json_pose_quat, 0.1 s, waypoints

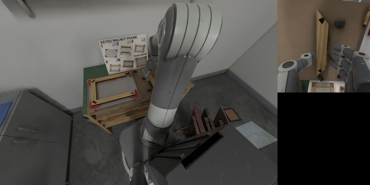R 450 -248 91, 0 1 -100, 19 98 1, 46, tips 0 -36 176, 30 34 178, 0 34 178, -30 34 178. Base. Head -29 56. Camera 17 121 664, 48 -28 -83, -49 -87 0
{"arm": {"position": [0.450, -0.248, 0.091], "rotation": [0.001, -0.094, -0.996, -0.004], "gripper": 0.046, "thumb": [0.000, -0.036, 0.176], "index": [0.030, 0.034, 0.178], "middle": [0.000, 0.034, 0.178], "ring": [-0.030, 0.034, 0.178]}, "base": [0.000, 0.000, 0.000], "head": [-0.511, 0.971]}

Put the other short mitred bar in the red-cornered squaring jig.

{"arm": {"position": [0.448, -0.258, 0.079], "rotation": [-0.002, -0.089, -0.996, 0.002], "gripper": 0.047, "middle": [0.000, 0.035, 0.179], "ring": [-0.030, 0.033, 0.178]}, "head": [-0.510, 0.969]}
